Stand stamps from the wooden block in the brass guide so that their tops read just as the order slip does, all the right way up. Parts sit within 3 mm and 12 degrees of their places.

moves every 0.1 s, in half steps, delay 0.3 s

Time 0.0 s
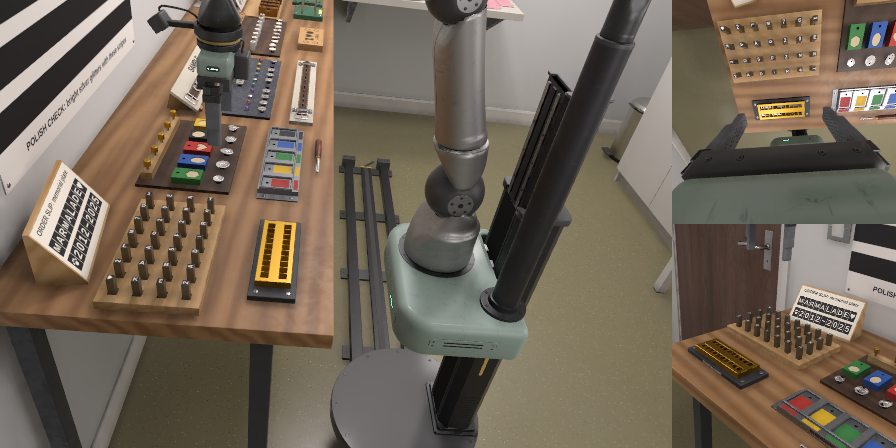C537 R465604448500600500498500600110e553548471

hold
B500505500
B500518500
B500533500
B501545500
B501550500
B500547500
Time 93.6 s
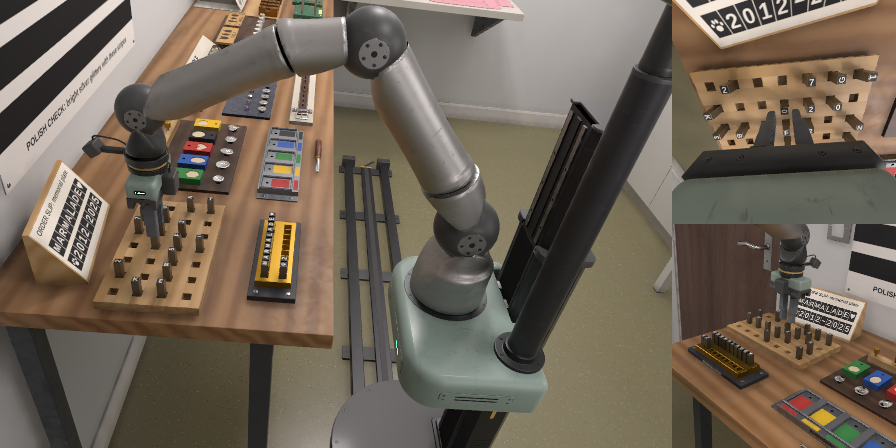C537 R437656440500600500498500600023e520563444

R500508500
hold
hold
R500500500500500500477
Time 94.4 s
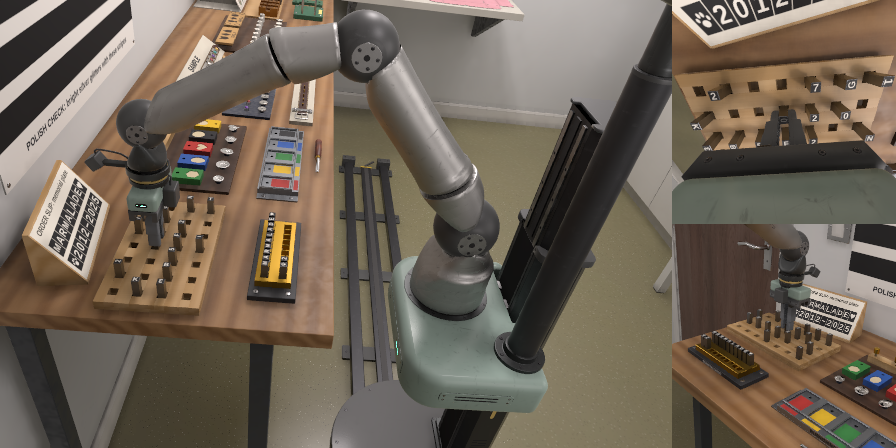C537 R436662441500600500498500600011e518564444

hold
R500488500
R502472501
R504456501500492500500
R508444499500482500500
R528446496500470500500
R549458494500458500500
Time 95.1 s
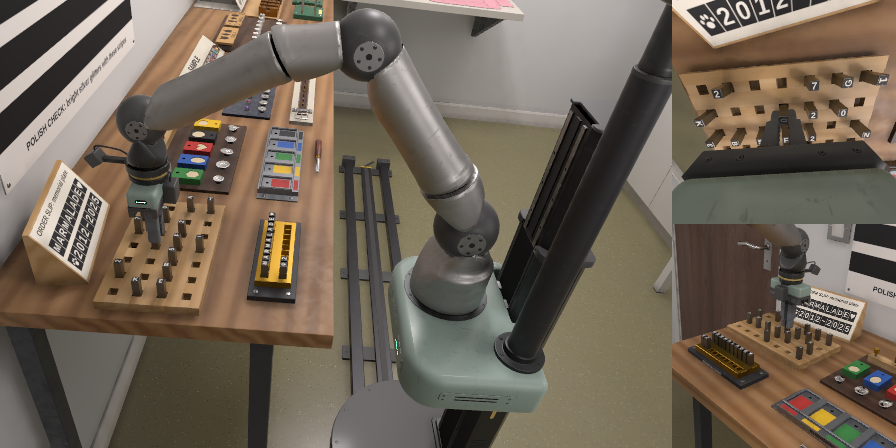C537 R437659441500600500498500600011e519564444

R570476493500446500500
R587492490500436500500
R594500491500432500500
R593500489500432500500
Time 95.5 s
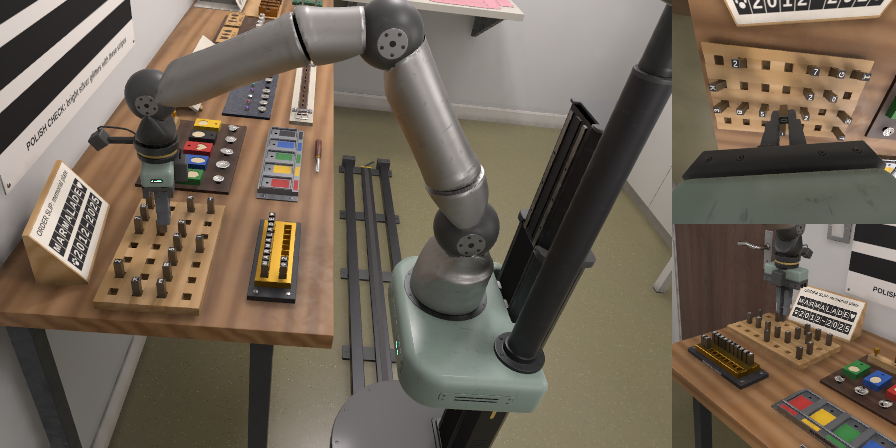C537 R443648440500600500475500597011e528558445

R592500491501432498500
R593500489501432498500
R592500491500432500500
R590500490498434499500
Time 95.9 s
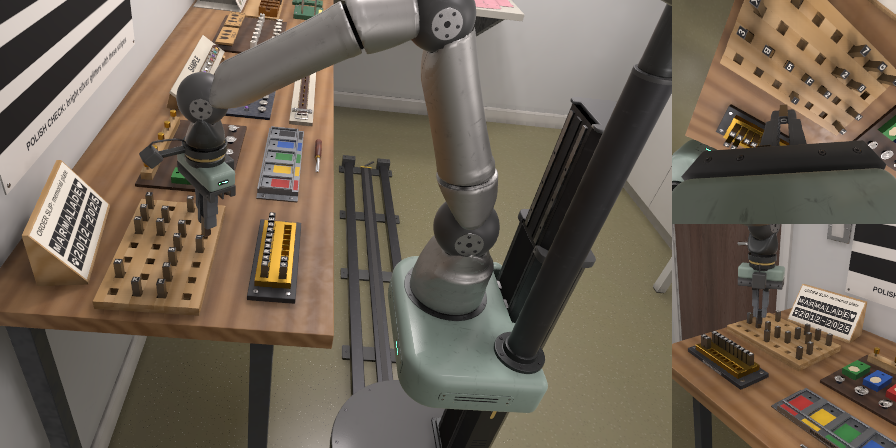C537 R463647438499600500431500572011e545550446

R582502491500442497500
R568504493501452498500
R548506493500466500500
R528506496500478500500
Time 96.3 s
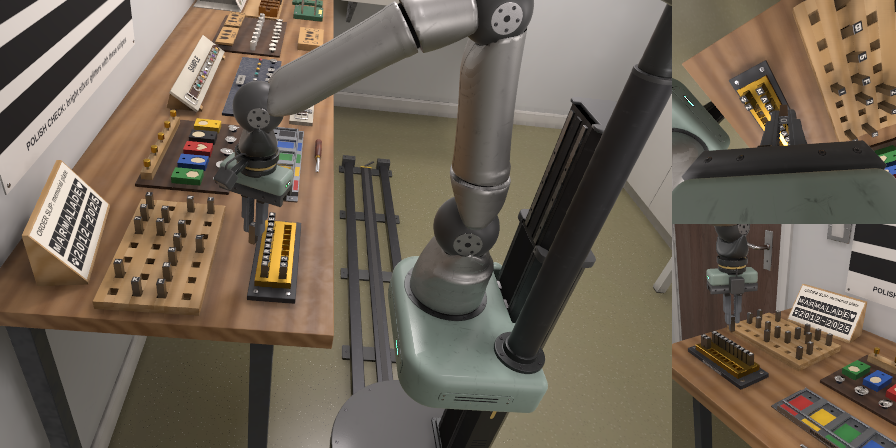C537 R481647436499600500406499534011e563546444

R511504498
hold
hold
R499518502
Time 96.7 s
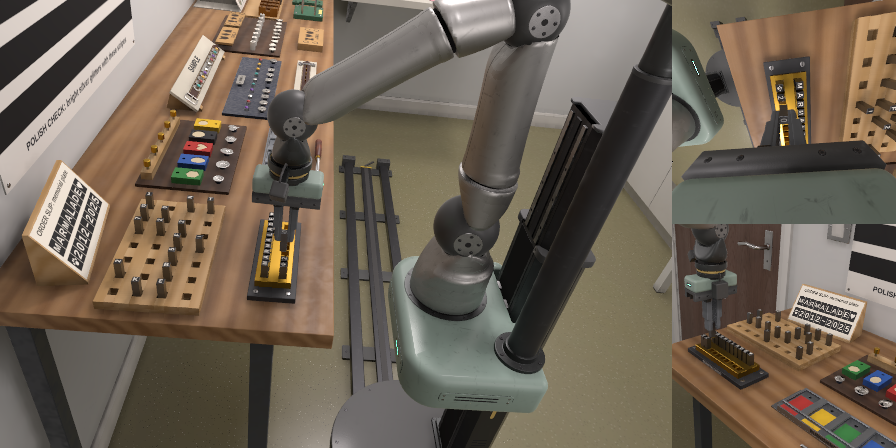C537 R495649434499600500400499500011e573545443

R499534502
R499538502500498500500
R500534500
R501528498
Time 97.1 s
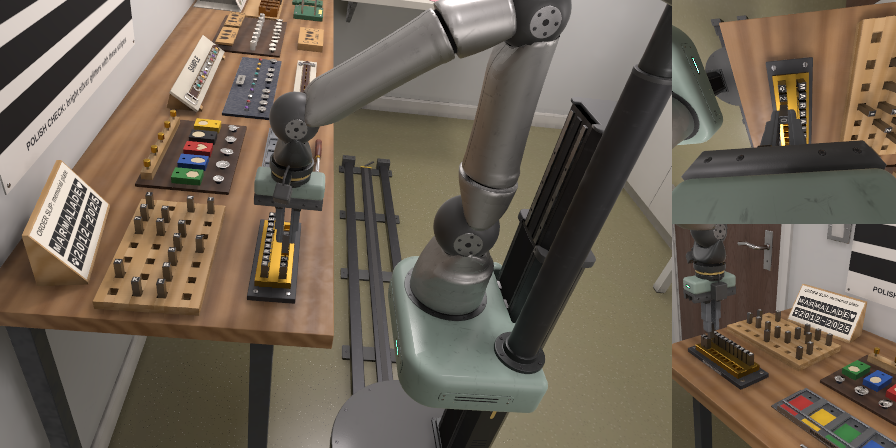C537 R495650434500600500400500500011e572545443

R501522498
R500516500
R500510500500500500510
R500506500500500500508
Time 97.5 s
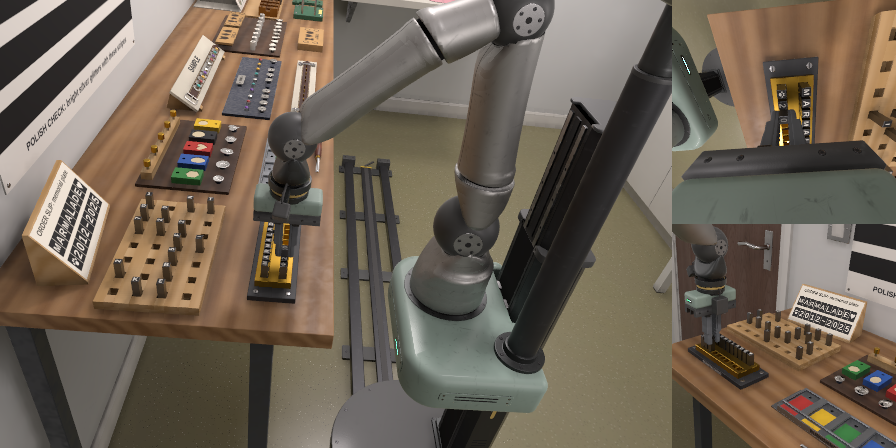C537 R495658434500600500400500499011e567545443

R500502500
hold
hold
hold
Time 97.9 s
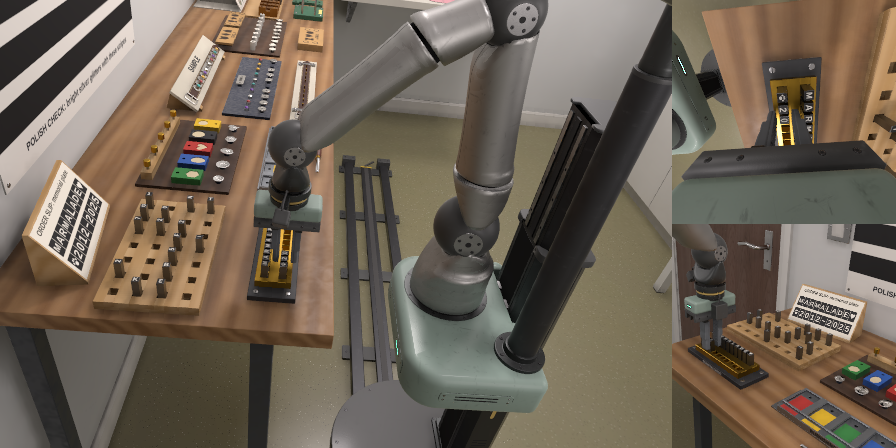C537 R495661434500600500400500499021e565546443

hold
R500482500
R499464502500502500500
R495460504500508500500
R488468506500516500504
